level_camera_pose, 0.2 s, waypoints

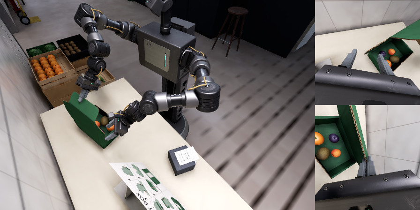R -405 644 598, -44 69 -57, -42 -72 -55, 2. L -239 699 431, -74 67 -10, -14 0 99, 61. Base. Camera 921, 0 75 66, 100 -1 0
R399661399456569443458428445002 L440675358426567490486500599061 B500500500

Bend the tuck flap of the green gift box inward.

R400665401445546430472411464000
